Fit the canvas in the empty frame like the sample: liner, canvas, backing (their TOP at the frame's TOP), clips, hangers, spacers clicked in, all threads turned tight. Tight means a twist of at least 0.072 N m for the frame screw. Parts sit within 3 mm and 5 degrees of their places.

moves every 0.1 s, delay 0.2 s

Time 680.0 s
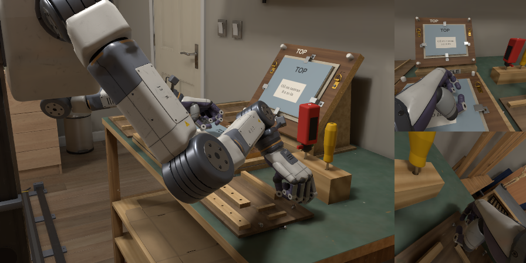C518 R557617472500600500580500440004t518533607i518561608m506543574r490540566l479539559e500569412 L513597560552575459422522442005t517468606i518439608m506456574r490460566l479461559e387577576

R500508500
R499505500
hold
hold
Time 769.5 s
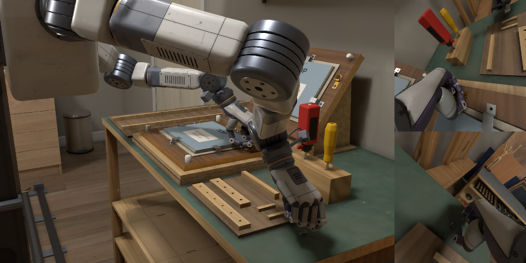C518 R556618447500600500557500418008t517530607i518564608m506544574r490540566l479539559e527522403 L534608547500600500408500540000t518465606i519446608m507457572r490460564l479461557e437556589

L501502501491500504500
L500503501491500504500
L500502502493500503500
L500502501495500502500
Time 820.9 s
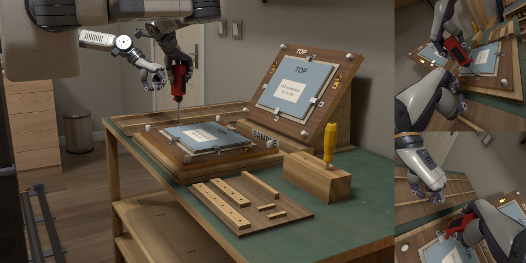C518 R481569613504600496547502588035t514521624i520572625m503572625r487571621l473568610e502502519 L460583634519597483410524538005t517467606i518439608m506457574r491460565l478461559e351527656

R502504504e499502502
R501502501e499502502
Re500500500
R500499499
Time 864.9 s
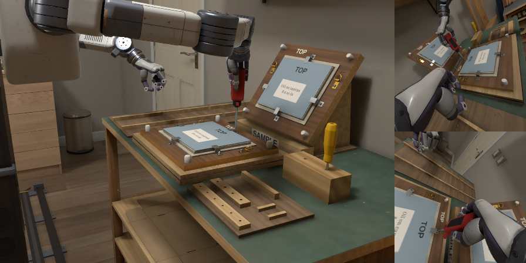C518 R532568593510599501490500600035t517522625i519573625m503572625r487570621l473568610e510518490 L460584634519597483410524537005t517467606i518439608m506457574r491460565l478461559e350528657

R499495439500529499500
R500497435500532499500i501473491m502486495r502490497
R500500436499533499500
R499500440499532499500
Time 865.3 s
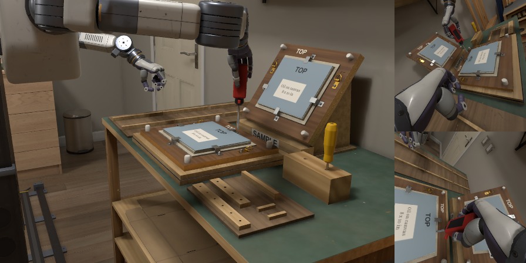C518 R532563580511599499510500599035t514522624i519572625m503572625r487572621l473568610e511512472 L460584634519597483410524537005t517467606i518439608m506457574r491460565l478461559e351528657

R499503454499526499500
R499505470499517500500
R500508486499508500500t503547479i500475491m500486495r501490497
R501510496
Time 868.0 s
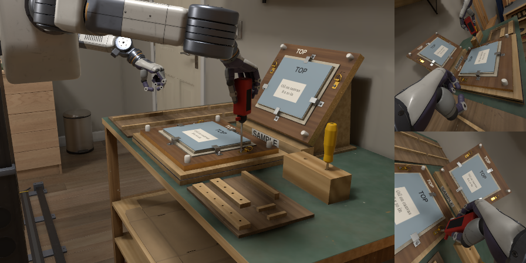C518 R531569549511599493561498579035t515521624i522571625m504572625r488572621l473568610e506515450 L460583634519597483410524537005t517467606i518439608m506457574r491460565l478461559e351528657

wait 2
R500499499
R500498499
R500497499
R500498499e500497499
R499499499e500496499
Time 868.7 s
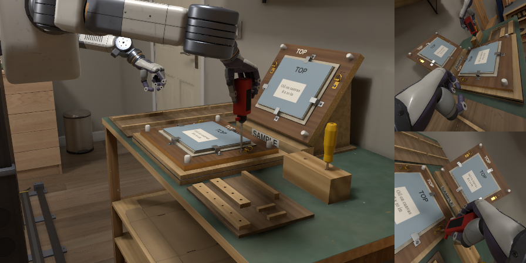C518 R531569549511599493561499579035t516521625i522571625m504572625r488572621l473568610e506515450 L460584634519597483410524537005t517467606i518439608m506457574r491460565l478461559e351528657

R499500500
R500501500
R500501500
hold
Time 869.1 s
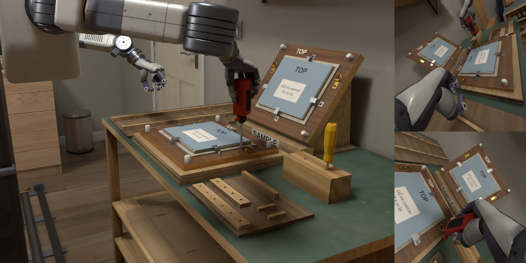C518 R531569549511599493561498579035t516521625i522571625m504572625r488572621l473568610e506514450 L460583634519597483410524537005t517467606i518439608m506457574r491460565l478461559e351528657

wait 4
R500501500
R500502500
R500503500
R500504500
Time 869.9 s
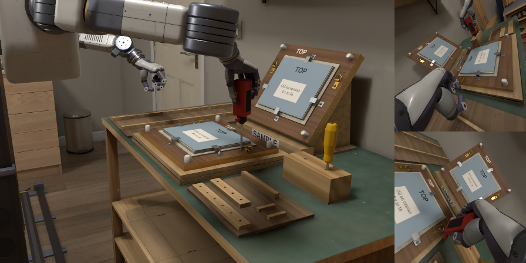C518 R531570549511599493561499579035t516521625i522571625m504572625r488572621l473568610e506514450 L460583634519597483410524537005t517467606i518439608m506457574r491460565l478461559e351528656

R500505500
R501506500
hold
R501506499
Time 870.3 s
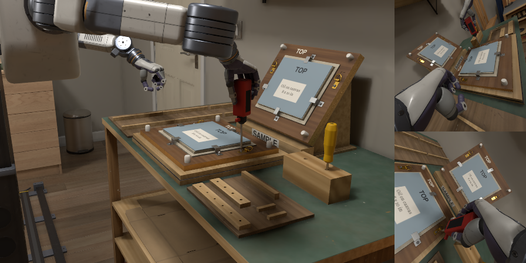C518 R531570549512599493561498579035t516521625i522571625m504572625r488572620l473568610e506514450 L460583634519597483410524537005t517467606i518439608m506457574r491460565l478461559e351528656

hold
hold
hold
hold
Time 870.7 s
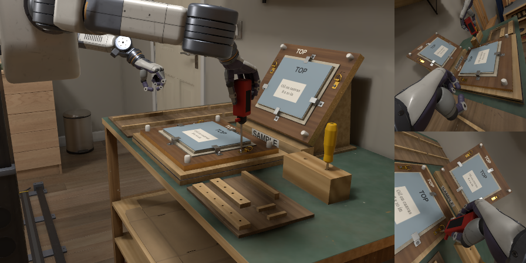C518 R531570549512599493561498579035t516521624i522571625m504572625r488572620l473568610e506515450 L460583634519597483410524537005t517467606i518439608m506457574r491460565l478461559e351528656

hold
R501506499
hold
hold
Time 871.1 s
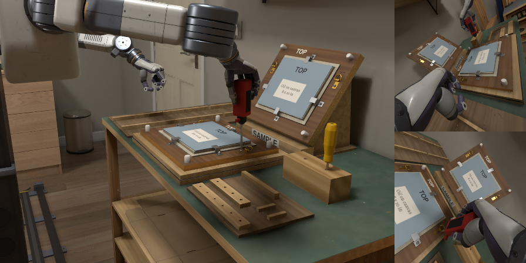C518 R531570549512599493561498579035t516521624i522571625m504572625r488572620l473568610e506515450 L460583634519597483410524537005t517467606i518439608m506457574r491460565l478461559e351528656

hold
hold
hold
hold
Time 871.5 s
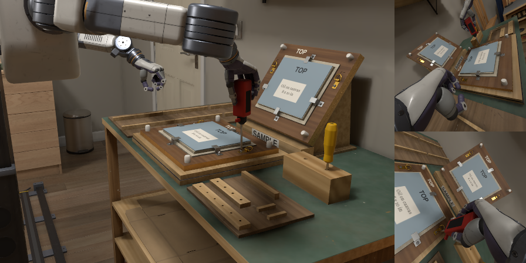C518 R531570549512599493561498579035t516521624i522571625m504572625r488572620l473568610e506515450 L460583634519597483410524537005t517467606i518439608m506457574r491460565l478461559e351528656

R501506499
hold
hold
hold
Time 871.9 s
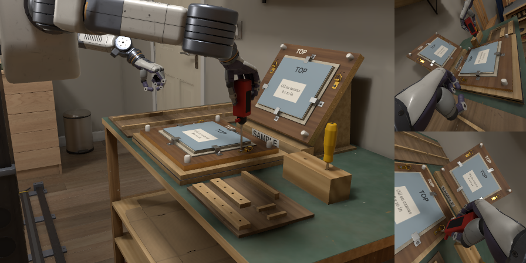C518 R531570549512599493561498579035t516521624i522571625m504572625r488572620l473568610e506515450 L460583634519597483410524537005t517467606i518439608m506457574r491460565l478461559e351528656

hold
R500506499
hold
hold
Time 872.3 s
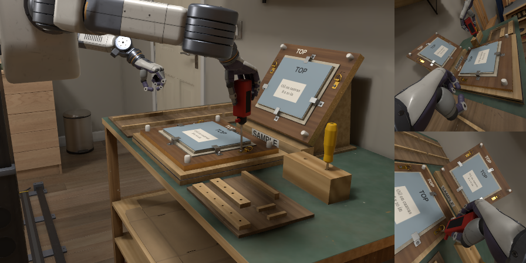C518 R531570549512599493561498579035t516521624i522571625m504572625r488572620l473568610e506515450 L460583634519597483410524537005t517467606i518439608m506457574r491460565l478461559e351528656

R501506499
hold
hold
Rt505548478i498474491m500486495r501493499
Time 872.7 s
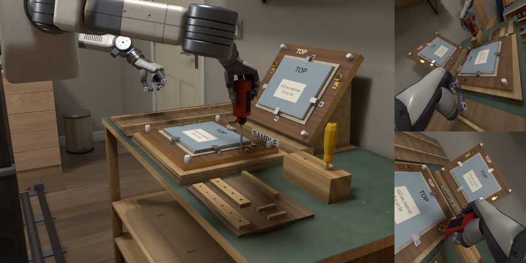C518 R531570549512599493561498579035t516521624i522571625m504572625r488572620l473568610e506515450 L460583634519597483410524537005t517467606i518439608m506457574r491460565l478461559e351528656

R501506499
hold
hold
hold
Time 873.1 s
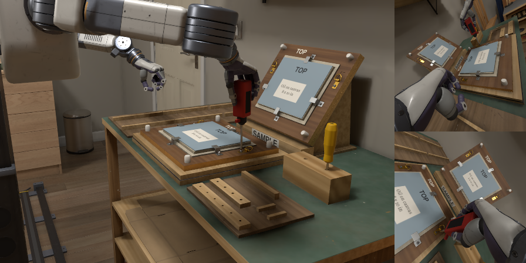C518 R531571549512599493561498579035t516521624i519571625m504572625r488571621l473568610e506515450 L460583634519597483410524537005t517467606i518439608m506457574r491460565l478461559e351528656

hold
R501506499
Rt503547479r500493499
hold
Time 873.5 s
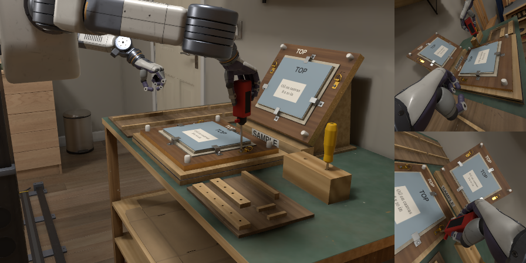C518 R531571549512599493561498579035t517521624i519572625m504571625r488571621l473568610e506515450 L460583634519597483410524537005t517467606i518439608m506457574r491460565l478461559e351528656

hold
hold
Rt502547479
hold
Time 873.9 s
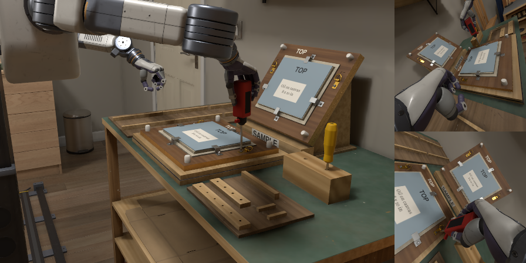C518 R531571549512599493561498579035t517521624i519572625m503571625r487570621l473568610e506515450 L460583634519597483410524537005t517467606i518439608m506457574r491460565l478461559e351528656

hold
hold
hold
R501505498500501500500
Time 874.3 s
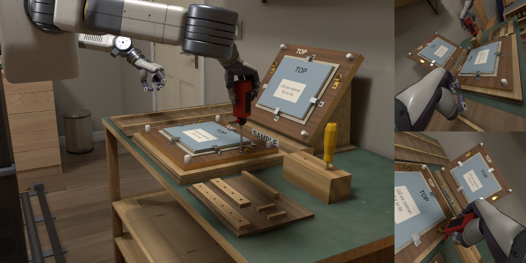C518 R531571549512599493561498579035t516521624i519572625m503572625r487571621l473568610e506515450 L460583634519597483410524537005t517467606i518439608m506457574r491460565l478461559e351528656

Rt503547479r501492498
hold
hold
hold
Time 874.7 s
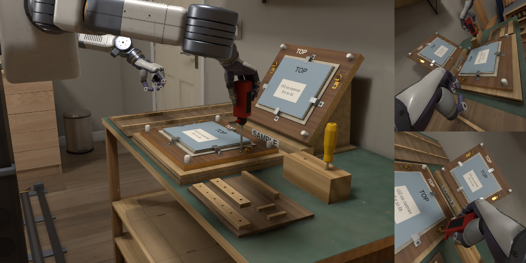C518 R531571549512599493561498579035t513521624i519571625m504572625r487573621l473568610e506515450 L460583634519597483410524537005t517467606i518439608m506457574r491460565l478461559e351528656

Rt511548479i501477492r500490498
hold
Rt518549478i500480493r500489498
hold
